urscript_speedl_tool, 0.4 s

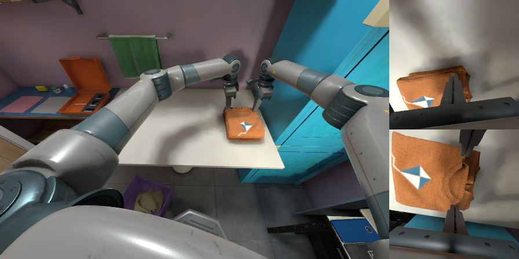R 358 520 588, 7 100 2, 0 -2 100, 2. L 199 516 592, 15 99 2, 1 -2 100, 2. Base. Head 18 50. Camera 601, 0 77 64, 100 0 0

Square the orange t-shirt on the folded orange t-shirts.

speedl(in_tool([0.000, 0.017, -0.012, -0.07, 0.00, 0.01]), a=5) # right
rq_move(255) # right
speedl(in_tool([0.000, 0.018, -0.008, -0.07, 0.00, 0.01]), a=5) # left
rq_move(255) # left
set_base([0.000, 0.000, 0.000])
set_head([0.00, 0.00])
